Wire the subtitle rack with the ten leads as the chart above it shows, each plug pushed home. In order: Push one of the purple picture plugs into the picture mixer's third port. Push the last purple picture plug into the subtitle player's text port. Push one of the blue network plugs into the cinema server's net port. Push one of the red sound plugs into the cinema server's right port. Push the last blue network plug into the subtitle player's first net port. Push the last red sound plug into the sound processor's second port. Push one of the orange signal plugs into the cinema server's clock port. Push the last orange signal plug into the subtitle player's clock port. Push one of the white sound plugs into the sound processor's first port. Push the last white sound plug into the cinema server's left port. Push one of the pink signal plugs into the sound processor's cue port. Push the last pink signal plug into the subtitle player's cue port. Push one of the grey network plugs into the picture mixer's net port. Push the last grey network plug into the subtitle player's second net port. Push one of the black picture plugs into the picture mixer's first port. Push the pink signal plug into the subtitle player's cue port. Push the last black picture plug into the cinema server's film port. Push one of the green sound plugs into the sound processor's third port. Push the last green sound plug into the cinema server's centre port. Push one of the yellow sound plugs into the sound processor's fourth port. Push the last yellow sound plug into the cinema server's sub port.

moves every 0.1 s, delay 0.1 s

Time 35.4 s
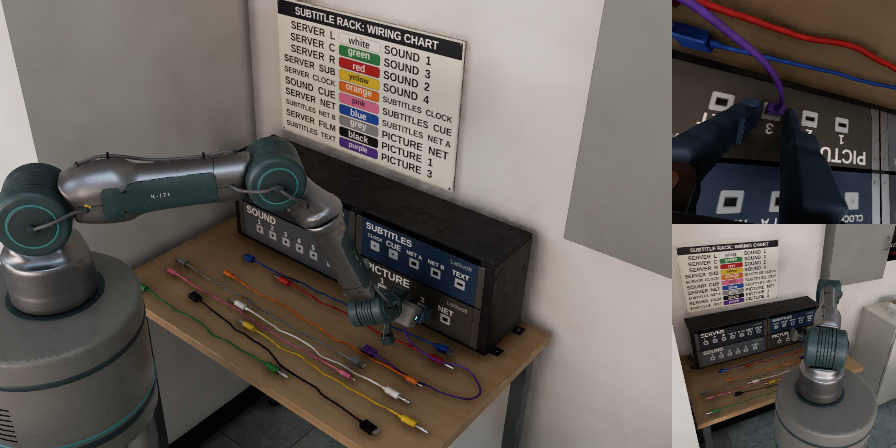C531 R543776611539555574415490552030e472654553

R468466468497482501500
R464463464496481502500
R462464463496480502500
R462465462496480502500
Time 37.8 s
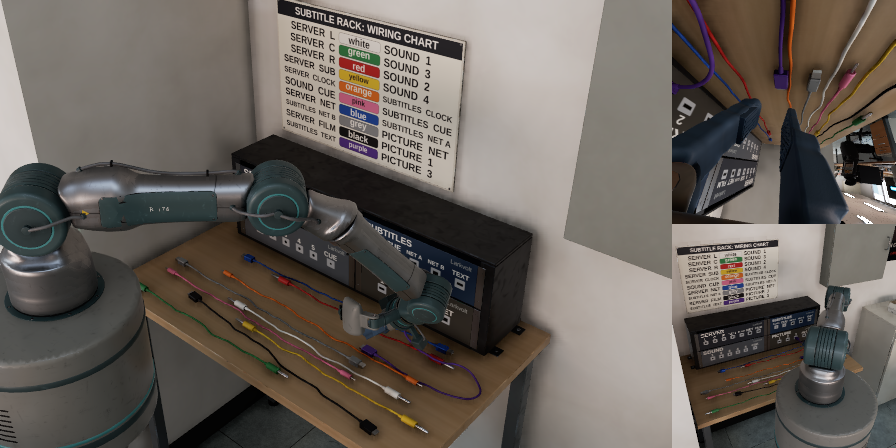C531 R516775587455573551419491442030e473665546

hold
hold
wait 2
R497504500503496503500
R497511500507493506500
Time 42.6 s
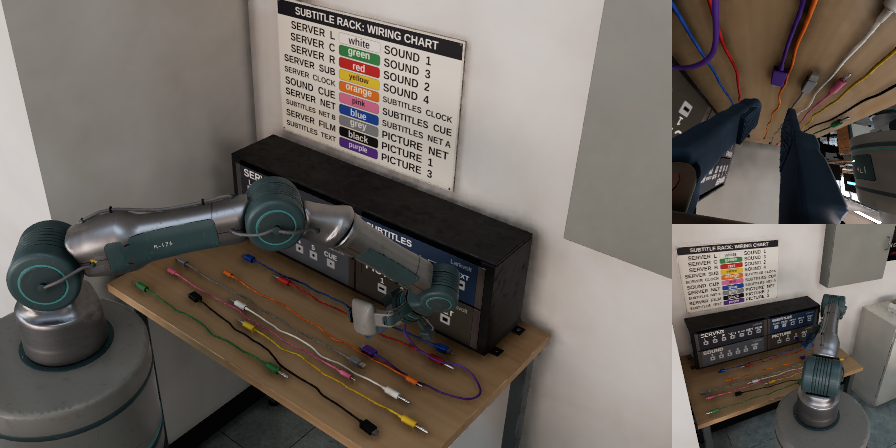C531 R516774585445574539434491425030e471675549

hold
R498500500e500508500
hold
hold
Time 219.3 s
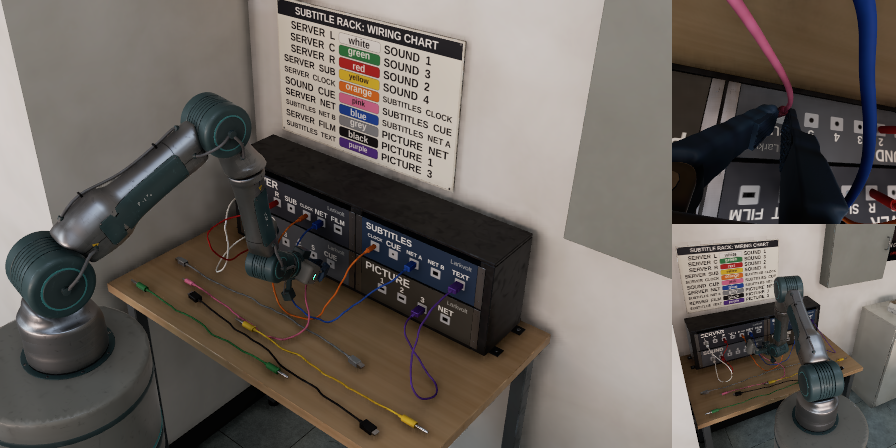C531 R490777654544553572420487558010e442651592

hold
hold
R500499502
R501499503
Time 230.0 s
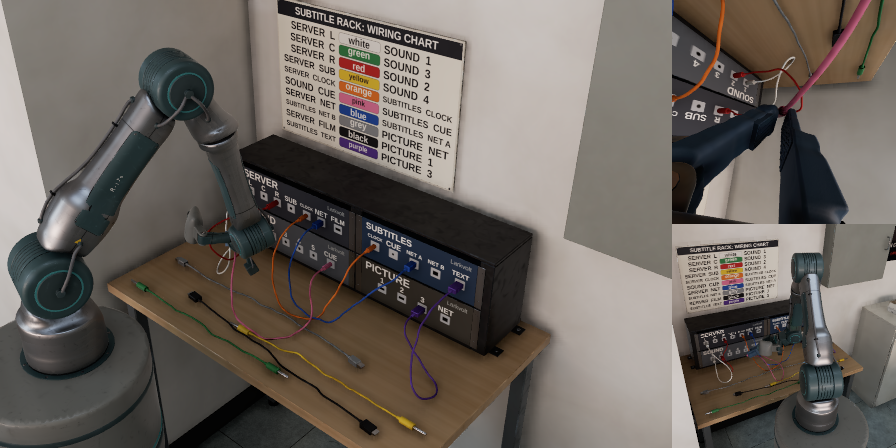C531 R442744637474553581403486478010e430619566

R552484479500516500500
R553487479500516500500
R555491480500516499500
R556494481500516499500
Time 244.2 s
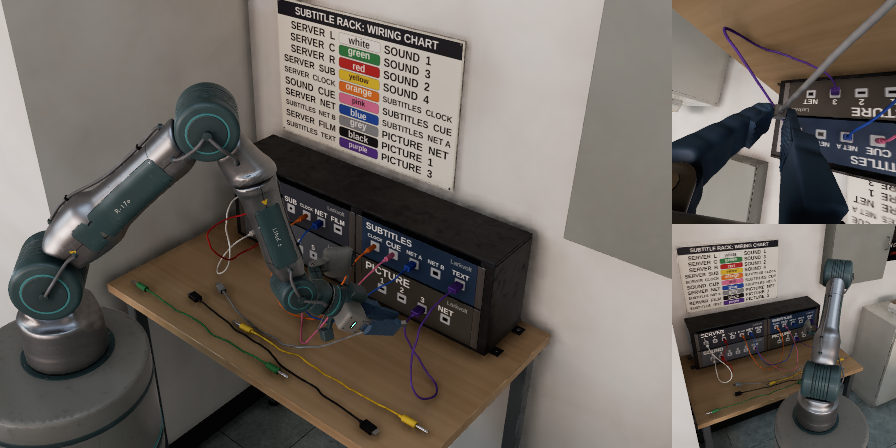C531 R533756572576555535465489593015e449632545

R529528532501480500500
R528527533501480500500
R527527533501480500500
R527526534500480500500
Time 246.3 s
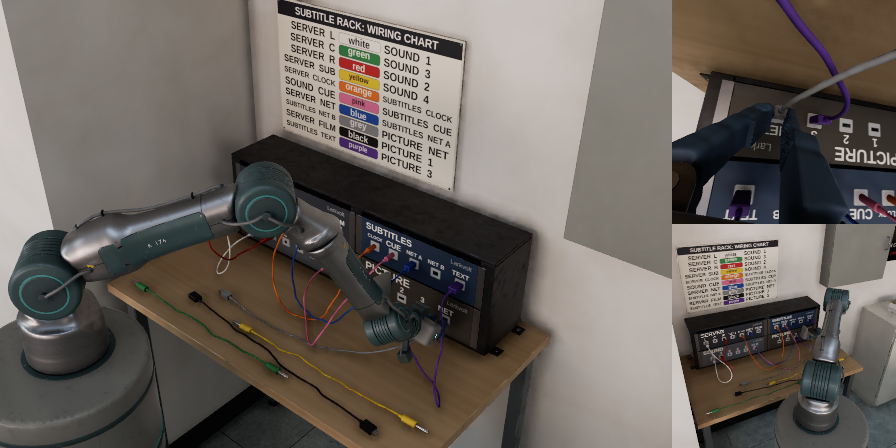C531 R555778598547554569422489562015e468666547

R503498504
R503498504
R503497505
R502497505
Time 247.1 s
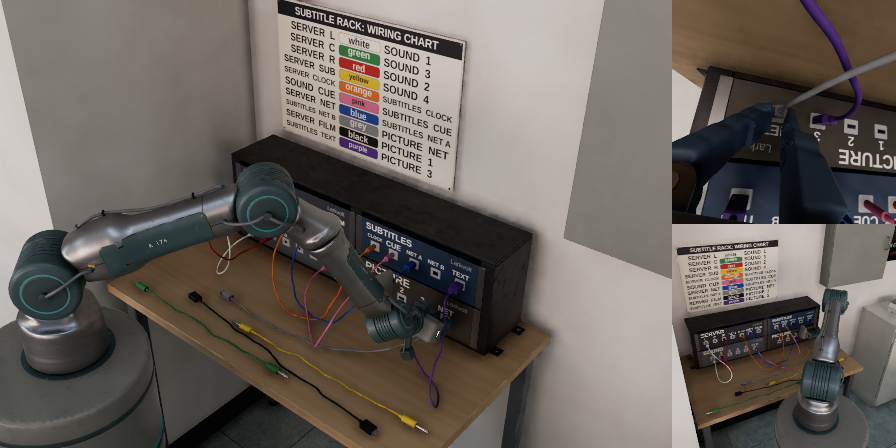C531 R557778600548554569422490562015e468666548

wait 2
R498498500
R499498502499500498500
R500498505497500496500
R502498507
R503498507
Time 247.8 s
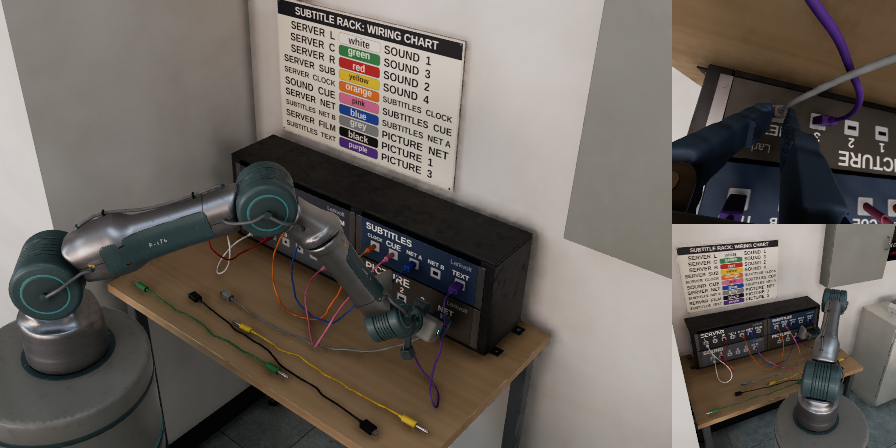C531 R557778600550554568422494562015e468666549

R504497506503499503500
R503498503507499506500
R503497503506500506500
R504497503
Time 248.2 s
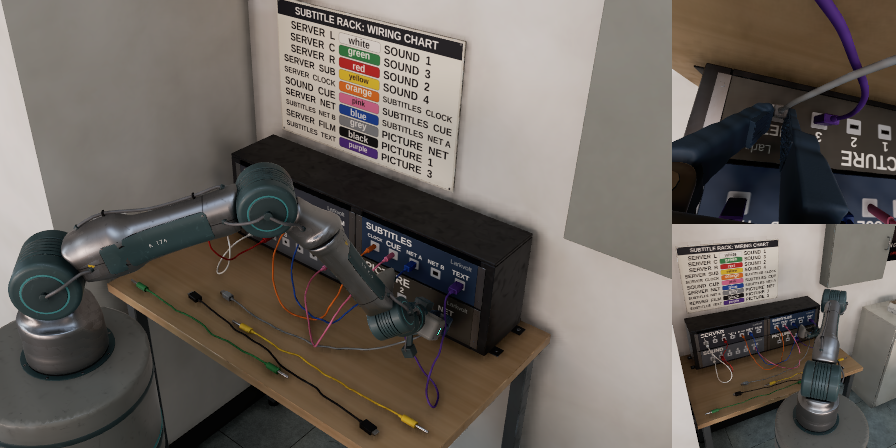C531 R558778601546554570422486562015e469668548

R504497504500500499500
R504498504498500496500
R503498505497500494500
R502497506496500494500
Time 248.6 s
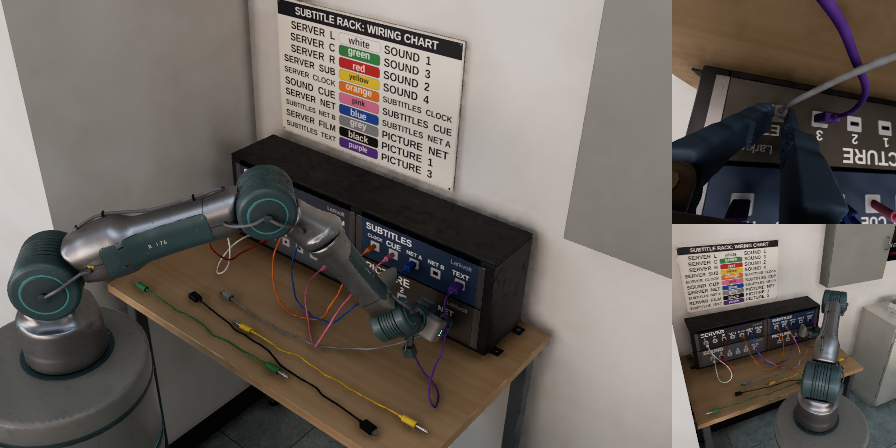C531 R558778601547555569423489562015e468667549

R502497506499500497500
R503497505502499501500
R503497505504499502500
hold
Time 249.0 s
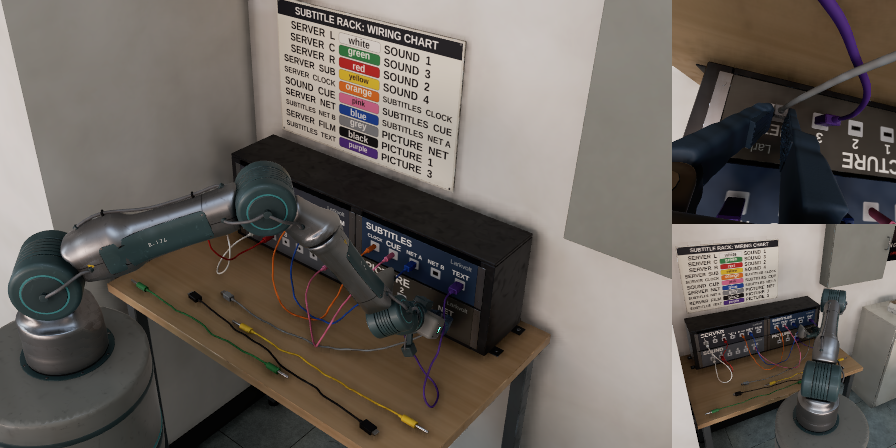C531 R559778601548555568422491562015e468667549

hold
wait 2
R502498506500499498500
R501499506498499496500
R501500507498500496500
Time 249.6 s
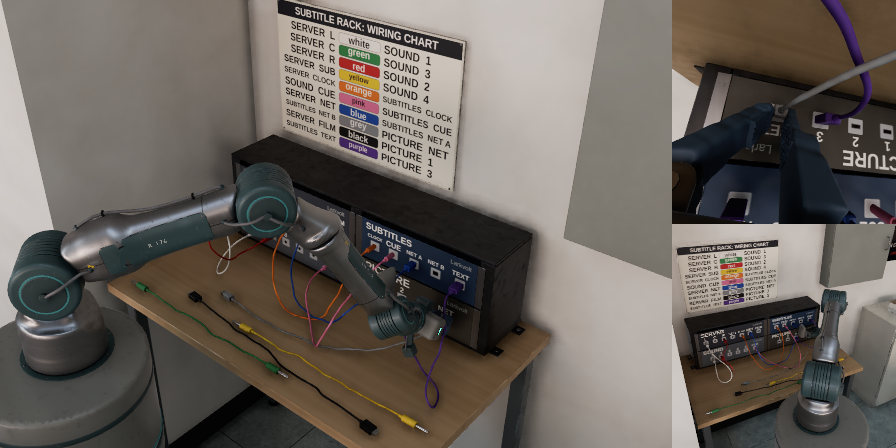C531 R559778601548555568422491562015e468667550

hold
R502499506502499501500
R503499505506498506500
R502498503507499507500
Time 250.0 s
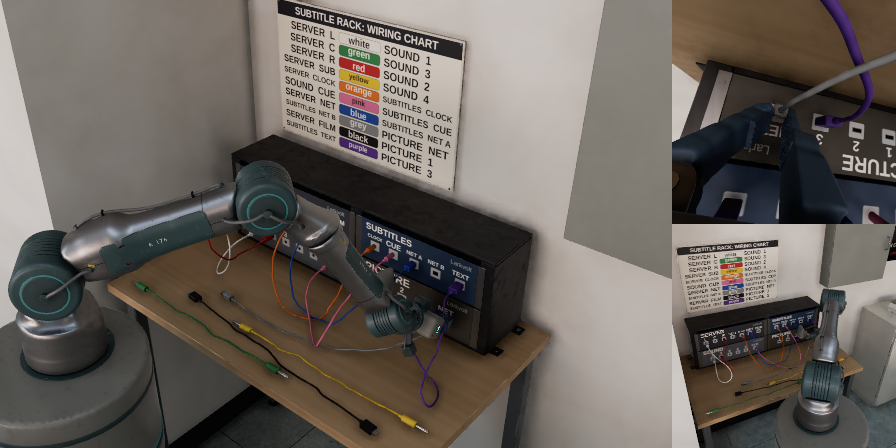C531 R559778602549555568422492563015e469668549

R503498503
R503498504501500500500
R503498505498500497500
R503498505496500495500
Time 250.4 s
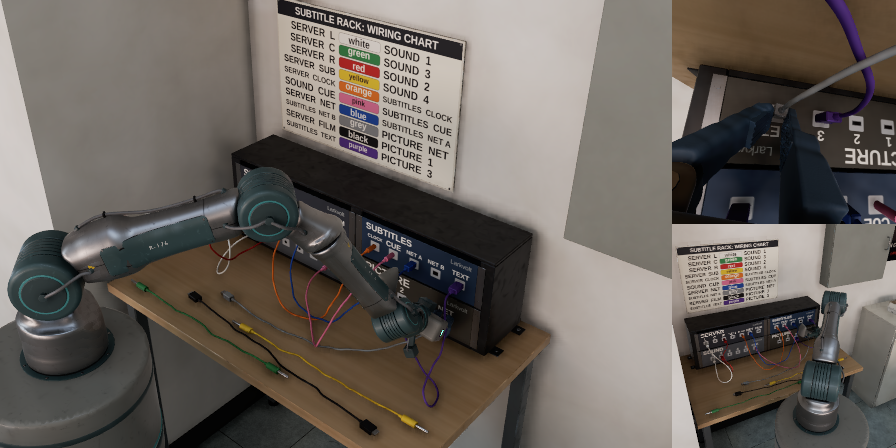C531 R559778602546554571423485562015e469669549

R502498506495500494500
hold
R502498506501500500500
R502498506503500502500
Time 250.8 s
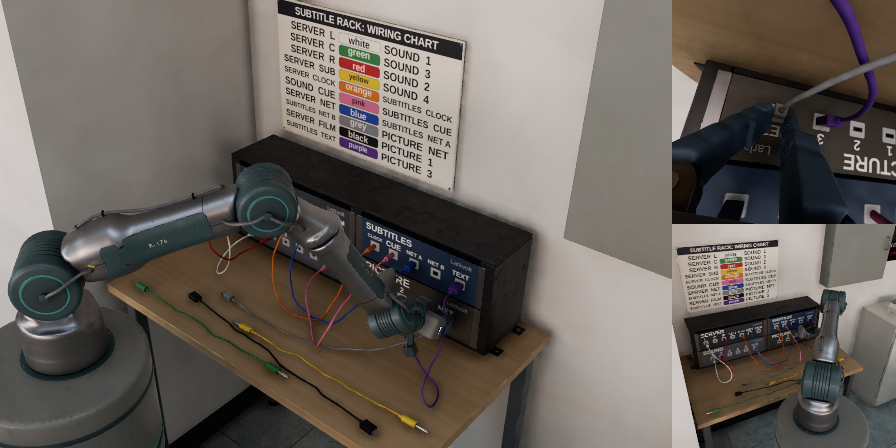C531 R559778602549555568422493562015e468668550

hold
R503498506501499501500
hold
hold
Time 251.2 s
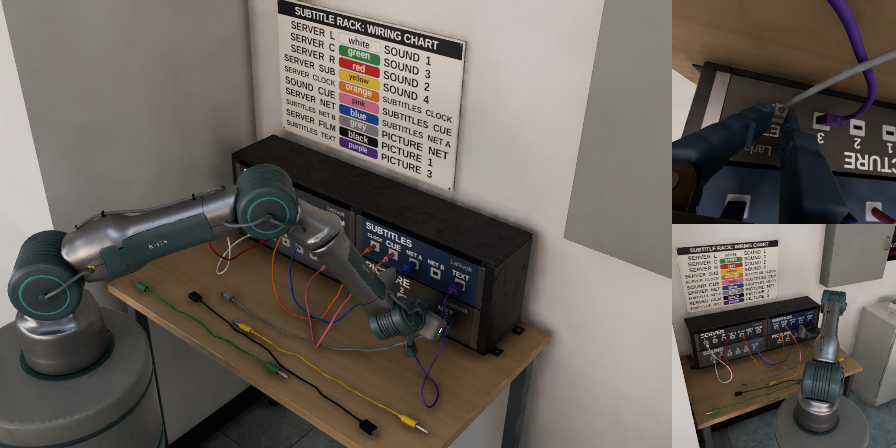C531 R559778602548554569422490562015e469668549

R501498503506500496500
R502496506510500492500
R503496506509499493500
hold
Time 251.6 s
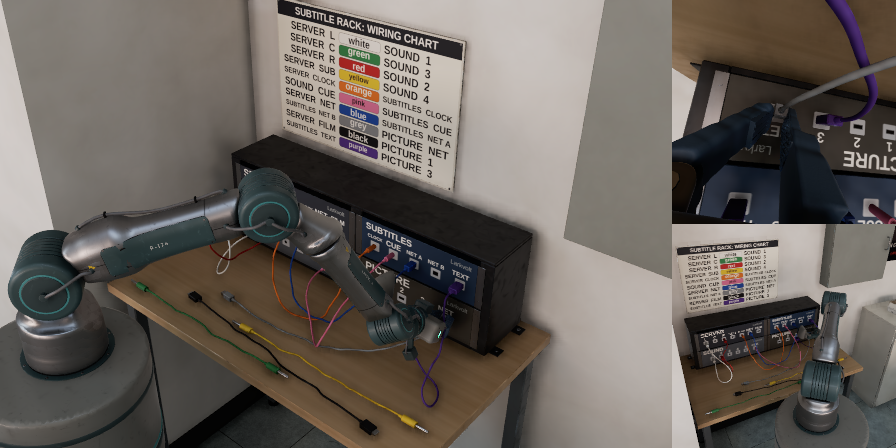C531 R559778602552546572422490562015e470671548

R502497506
hold
hold
R499497503501500499510
R496497501
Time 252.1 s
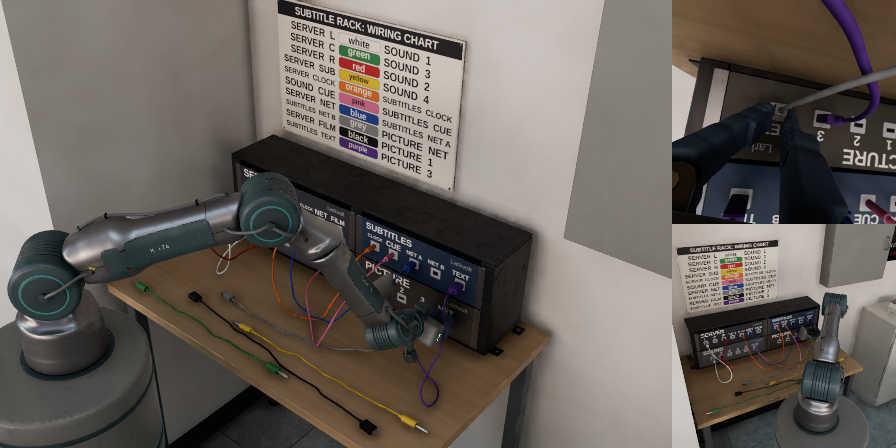C531 R559778602551545573422489561015e470671548

R495497500
R494497498
R489493489
R481490479
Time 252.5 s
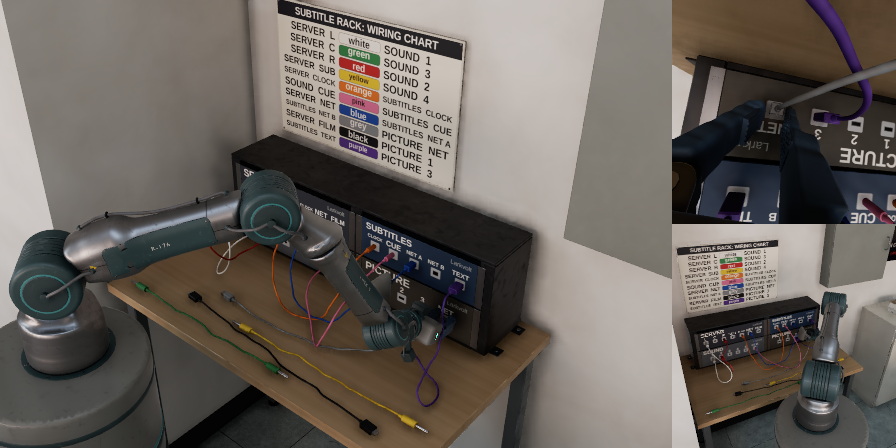C531 R558777602552544573422490561025e469669548

R471486468499499500500
R465484461498499501500
R462483456493499505500
R461484456488498510500
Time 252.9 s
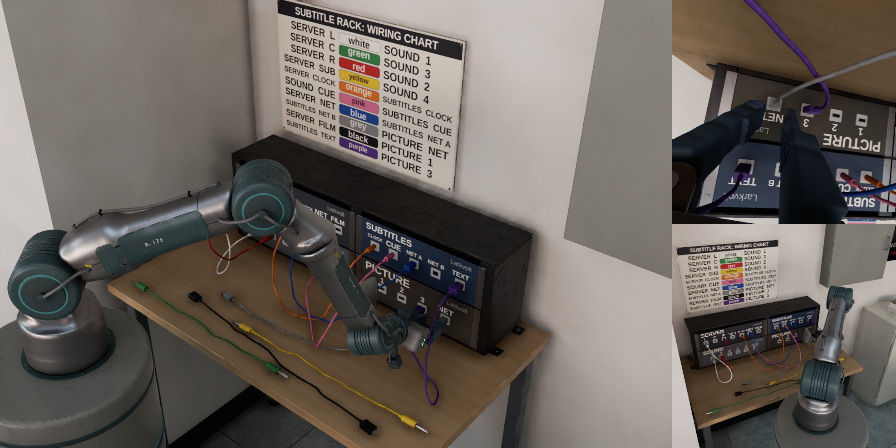C531 R546772589551546573422490561025e465656539

R461482456485497513500
R461481459485497512500
R455481473489492508500
R448484492494486504500
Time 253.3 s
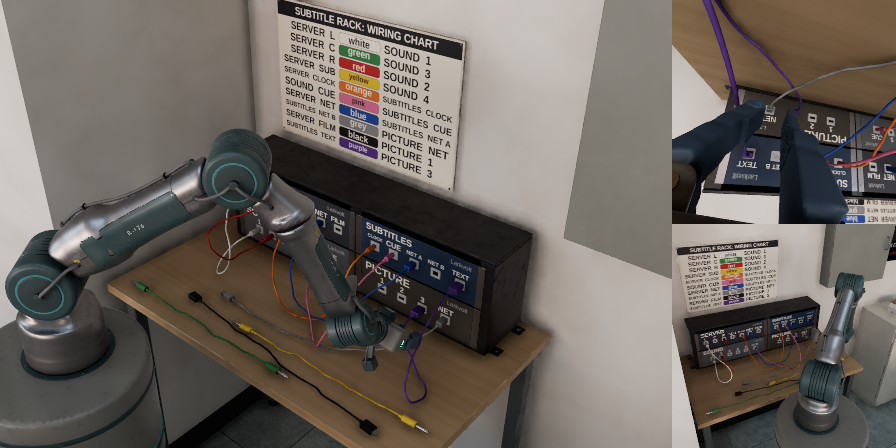C531 R533766574542564565421490561025e458642533

R444490509497482502500
R443494519498481501500
R443498526499480501500
R443499529499479501500
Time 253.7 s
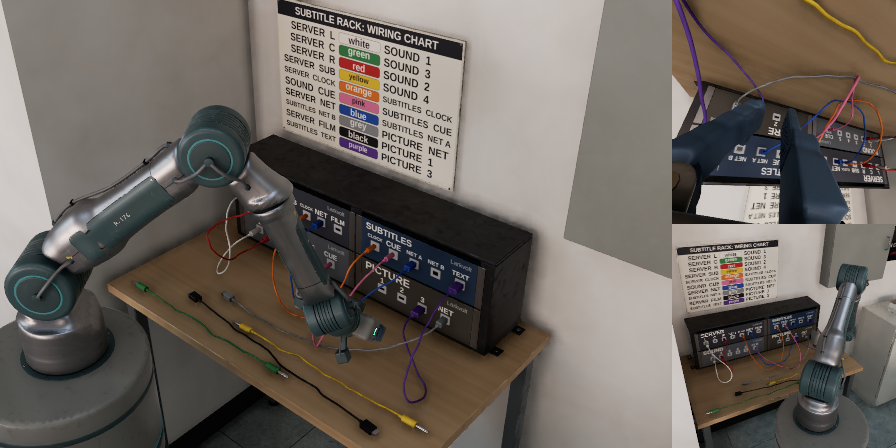C531 R509761576524569569409491541025e450631534

R445501531499479501500
R446501532499479501500
R447502534499480501500
R447502535499480501500
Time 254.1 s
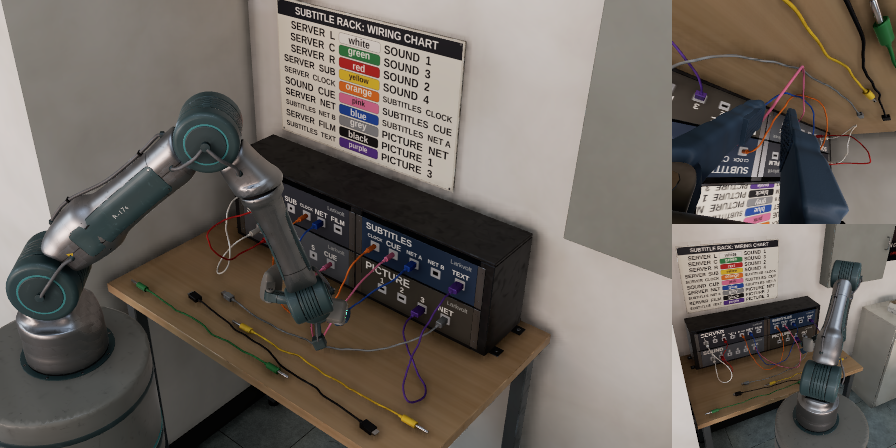C531 R488762589504570571401490514025e447629541

R448503536499480500500
R450503536499479500500
R451503536499479500500
R452503537499480500500
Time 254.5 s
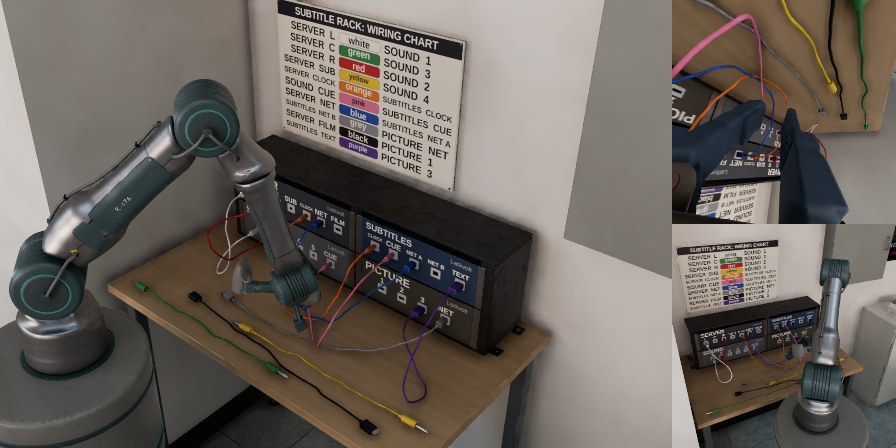C531 R468763603484571568401491487025e445628553

R452504538499481500500
R453505539499480500500
R455506539499480500500
R457507540500480500500
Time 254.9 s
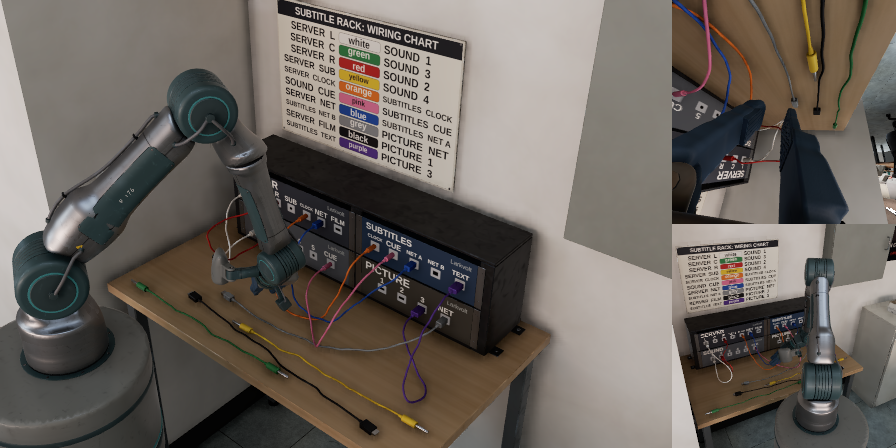C531 R449766619466573560409490460025e440629569

R458509540500481500500
R461512539500481500500
R470516530499484500500
R482517520500487499500
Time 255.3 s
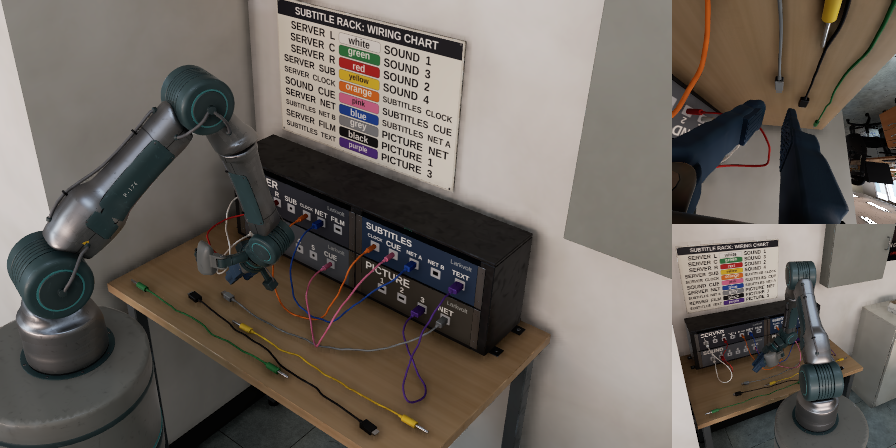C531 R435770633453573550421490440025e437633581

R492511508500493499500
hold
hold
hold
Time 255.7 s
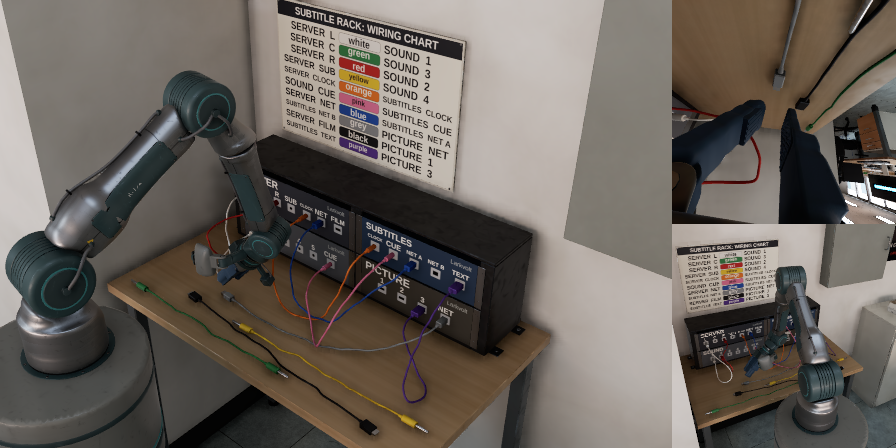C531 R430775638448574543429490431025e436638588

hold
R500499501
hold
hold
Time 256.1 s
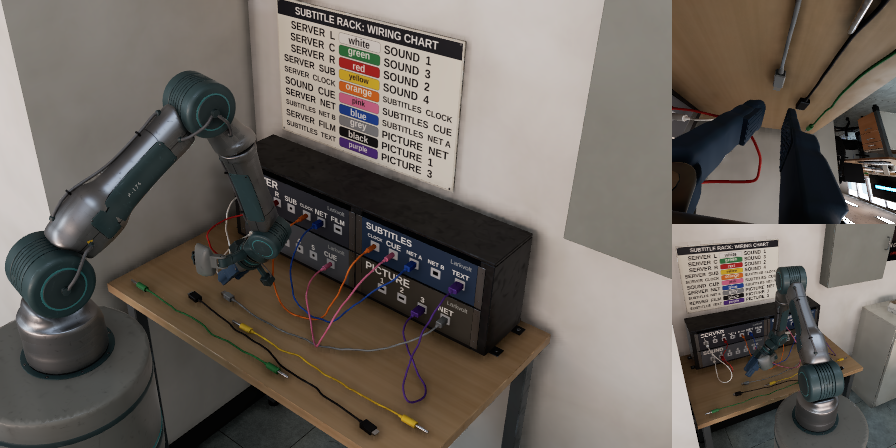C531 R430775638448574543428490431025e436638588

R499499499
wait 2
R498511502506500506500
R498522503512500511500
R499527502514500513500
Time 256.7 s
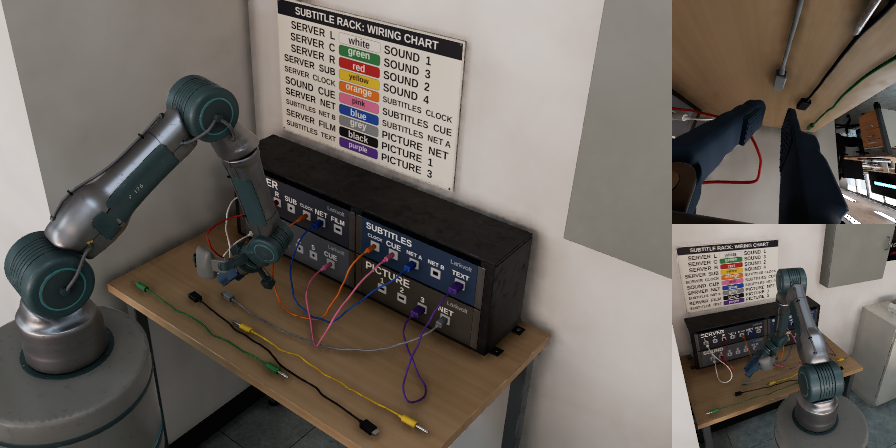C531 R430779639443566548429490430025e442646589

R499522502513500511500
R497519501508500507500
R498517500
R498512500
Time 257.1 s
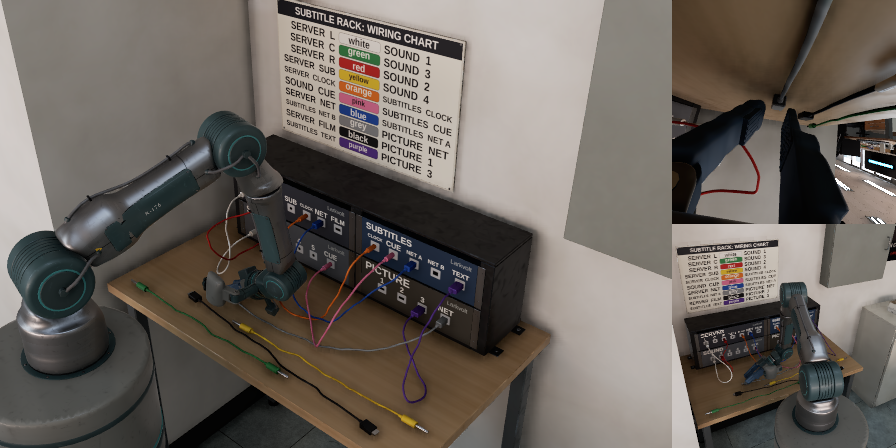C531 R430788640436553555430491429025e450661589

R499506499
hold
hold
R499501499500500500483
hold
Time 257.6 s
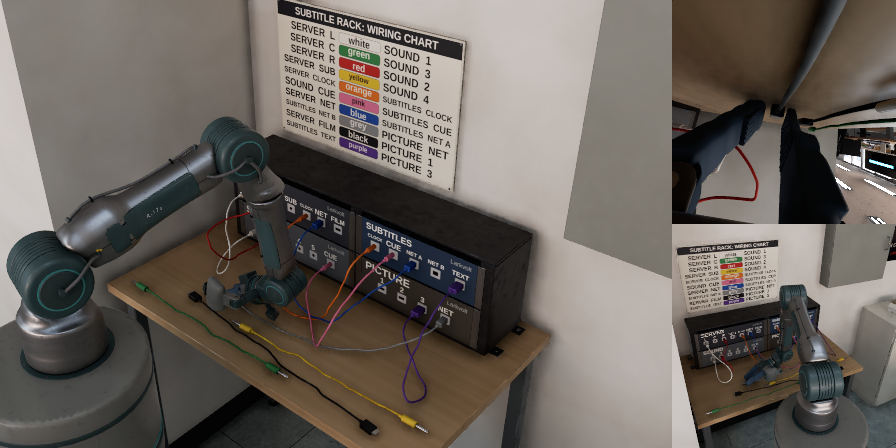C531 R430789640436553556430491429025e450662590

hold
R499501500499500499500
hold
hold
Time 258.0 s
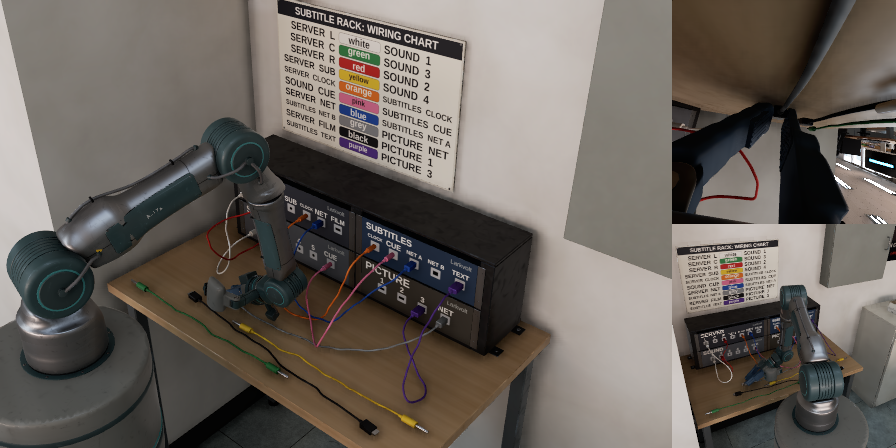C531 R430789640436553556430491429015e451663590

hold
hold
R499496488500505499500
R500489476500511499500
R503478463499514500500
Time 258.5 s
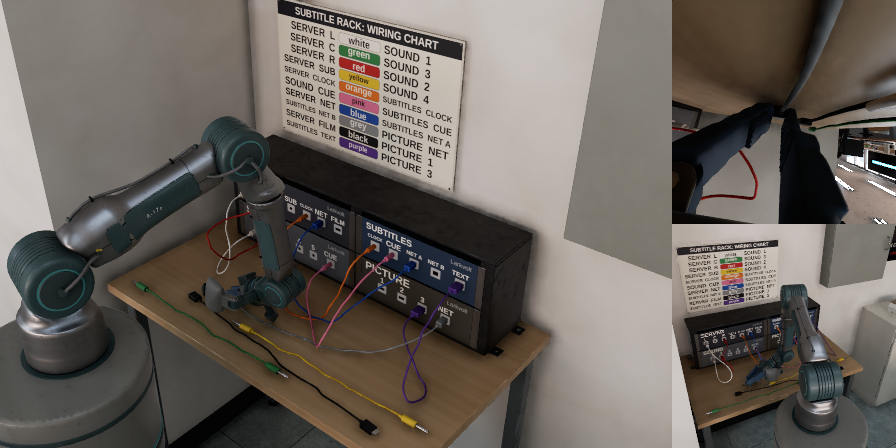C531 R430788636441553560425491434015e452660586

R506469457499514500500
R512463457499514501500
R518460461500515501500
R525458467500515501500
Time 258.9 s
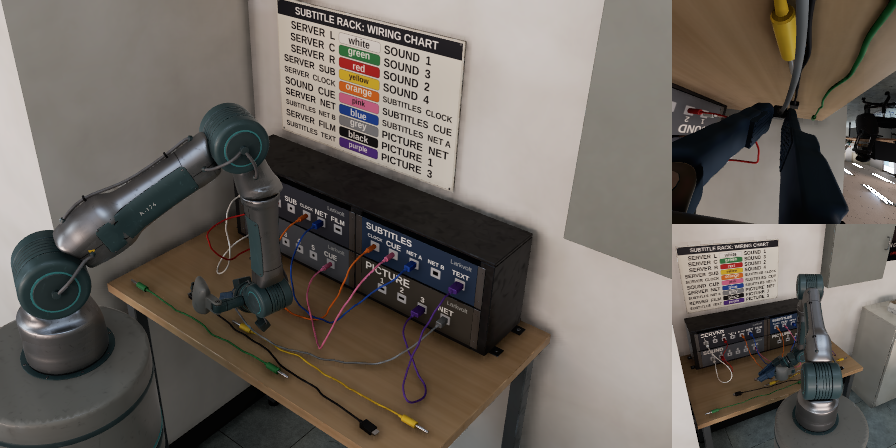C531 R434776621453554570414490449015e453649573

R530457472500515500500
R535458477500515500500
R540460480500515501500
R544462484500515501500
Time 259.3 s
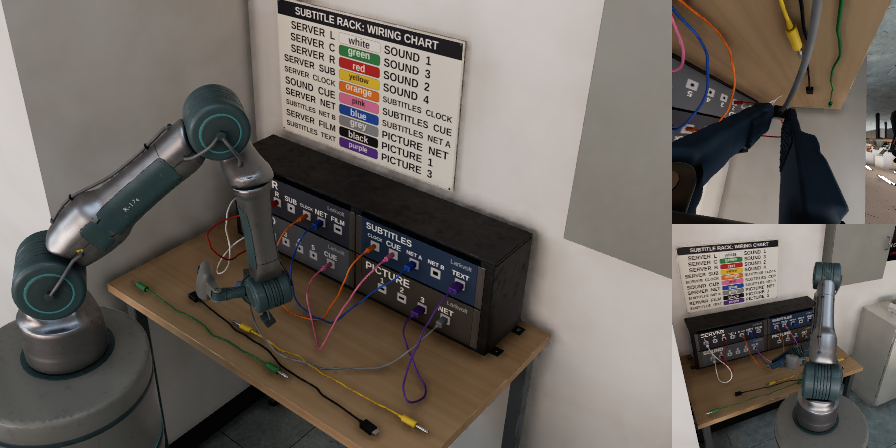C531 R449758609470554579405490471015e447630553

R547464486500515500500
R550467489500515500500
R552471490500515500500
R554475491501516500500
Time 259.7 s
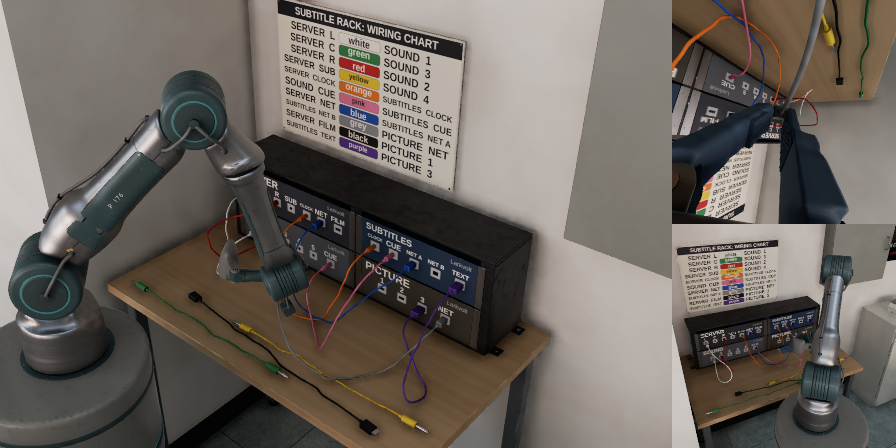C531 R470745604487554583401488492015e440622545

R556478492501516500500
R557483493500516500500
R558487494500516499500
R559492494500516499500
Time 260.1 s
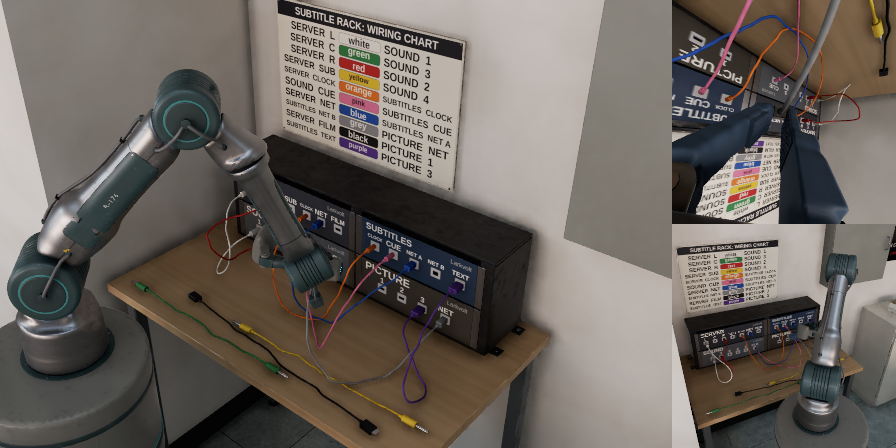C531 R493738601505554584402488513015e440622542

R559496494500516500500
R560501494500516500500
R559505494500516499500
R558510496500516499500
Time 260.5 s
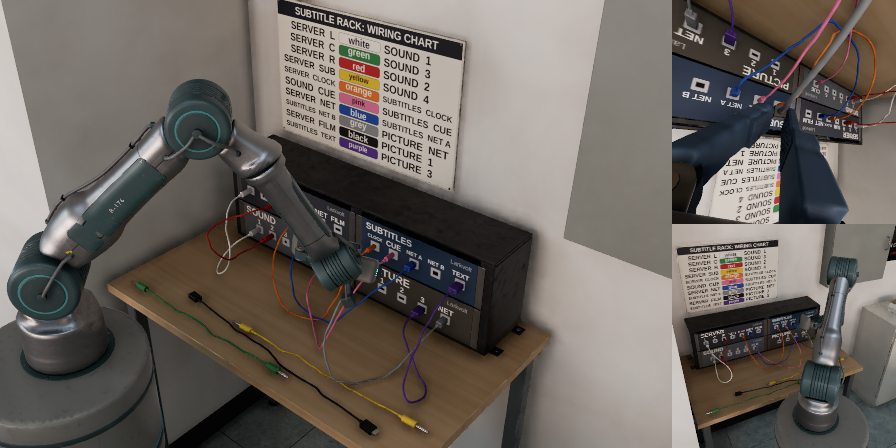C531 R518739599522554581407487534015e446627542

R557515497500517499500
R556520502500517500500
R552522506500516500500
R541518511500514499500
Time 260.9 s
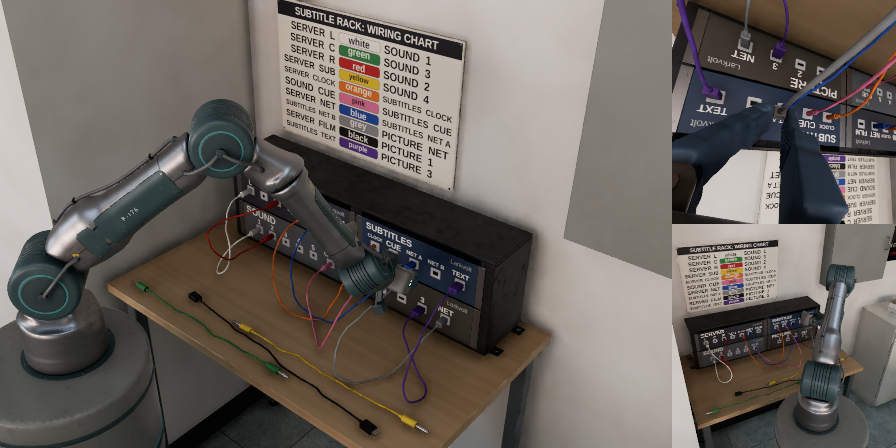C531 R541746599538554575416486553015e454638544

R527511513500511499500
R512504509500507499500
hold
R499500500
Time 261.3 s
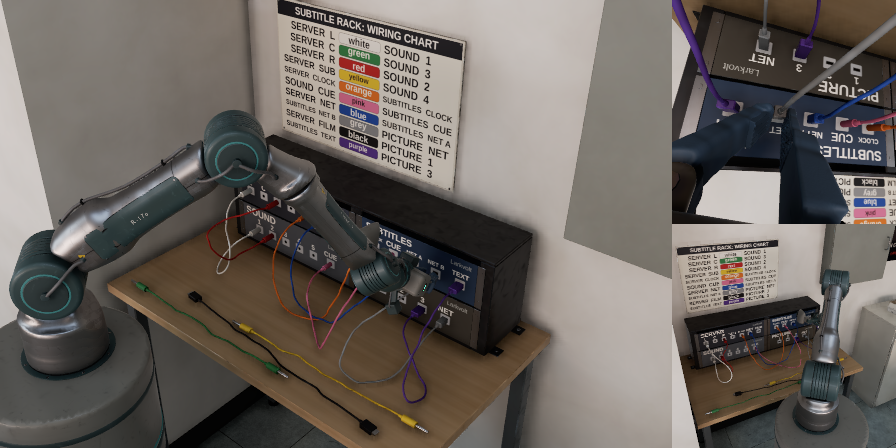C531 R549749603546554570422487561015e456642548

hold
hold
hold
hold
hold
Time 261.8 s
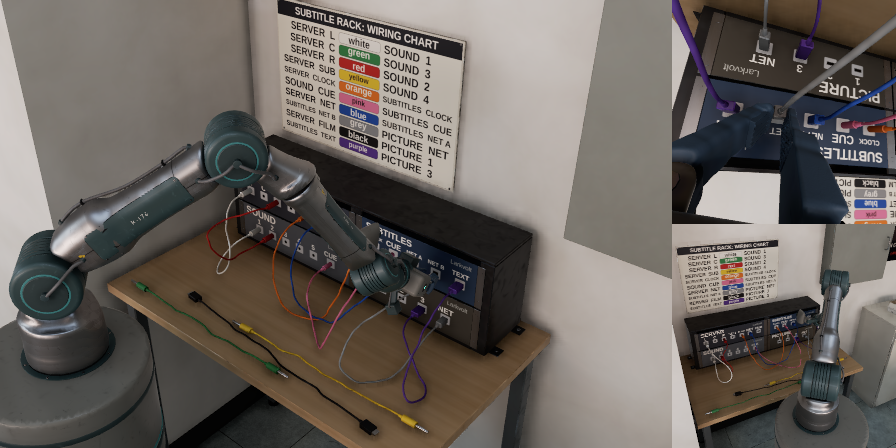C531 R549750603546554570422487561015e457642548

R498498499
hold
R498498499
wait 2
R499498500
R500498502
R501499503
R502499504
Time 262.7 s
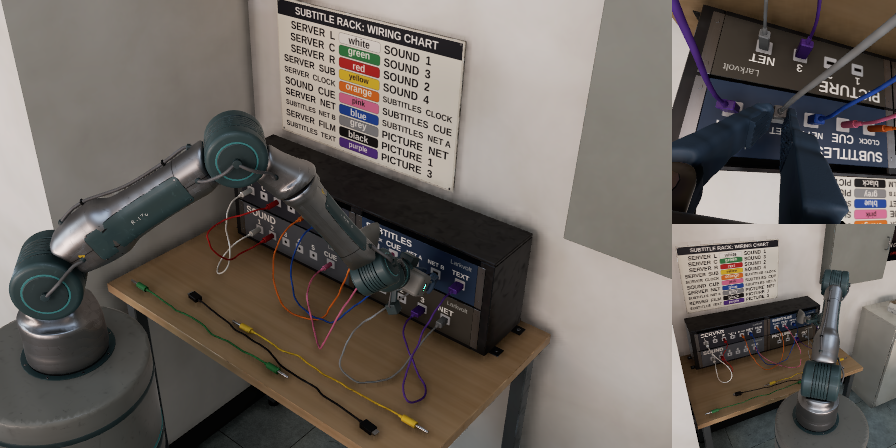C531 R549750604546554570422487561015e457642549

R503498504
R503497504
R502498504
R502498505
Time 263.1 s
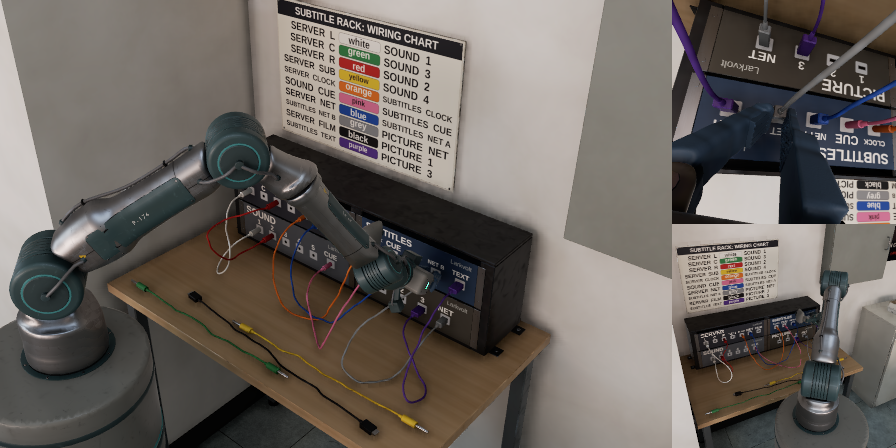C531 R551750605546554570422487561015e457643549

R502498504
hold
R499499500
R498498499
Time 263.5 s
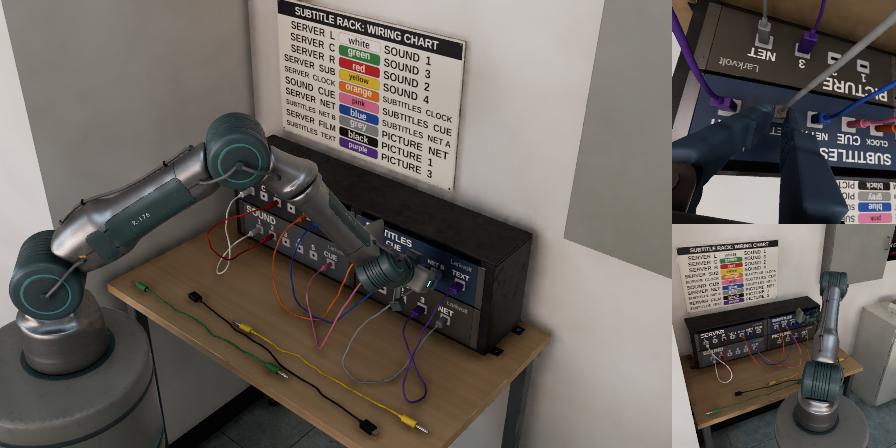C531 R551750606546554570422487561015e457644550

hold
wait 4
R500498501
R501498503
R503497505
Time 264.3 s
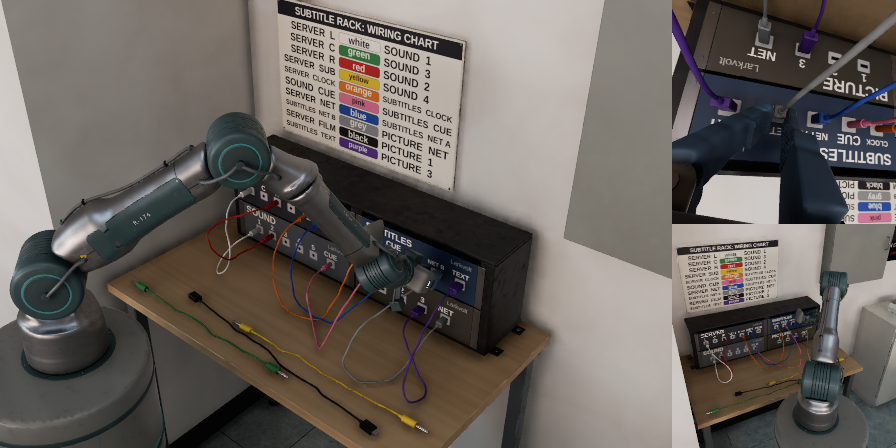C531 R551750606546554570422487561015e457644550

R504497507
R505497508502500498500
R506497509506500495500
R507497510510500492500
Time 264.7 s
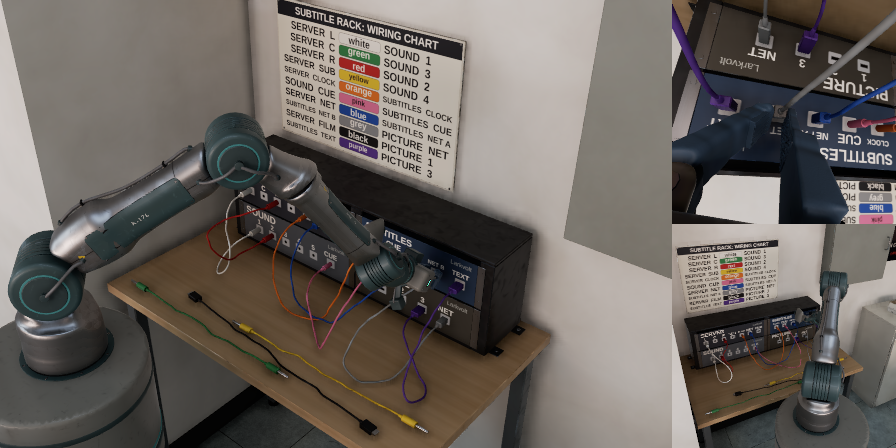C531 R551749606547554570422487562015e458644550

R507497510508500493500
hold
hold
R504497507
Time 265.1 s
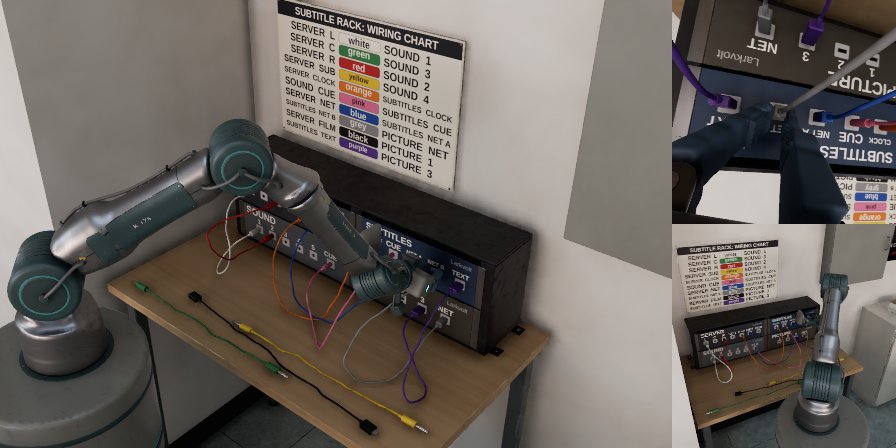C531 R552749607550545574422488561015e459647550

hold
R502497505501500499510
R500497503501500499506
R497498500501499499510
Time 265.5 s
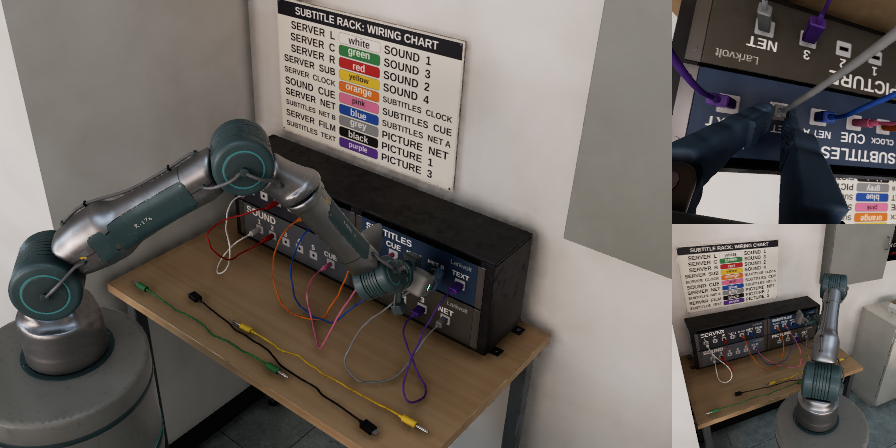C531 R553749608551545573422488561015e459646550

R496498498
hold
R497497498
hold
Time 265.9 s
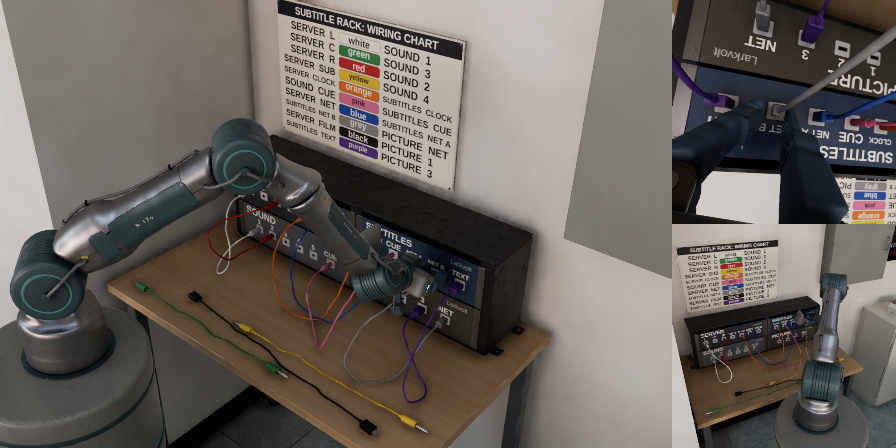C531 R552749608550544574421488560025e459646550

R493495494
R484488485
R475480474
R469476465
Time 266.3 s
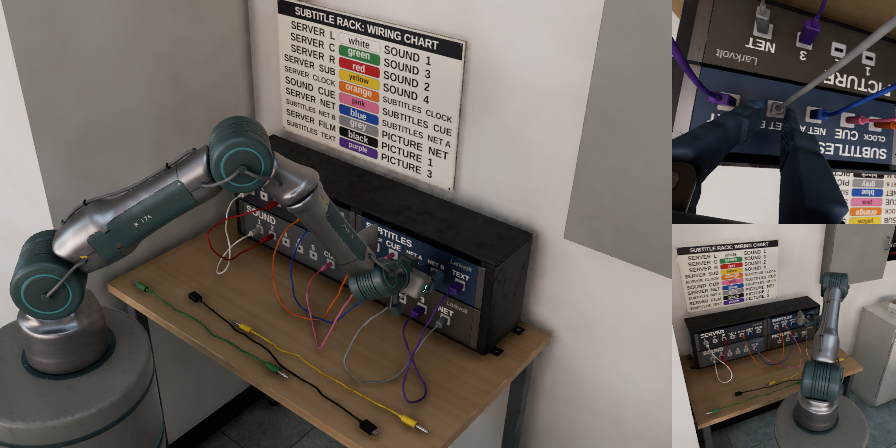C531 R548746604550544574421488561025e456640546

R471479465499504500500
R478486470498510501505
R485494475497515502500
R488501475497517503500
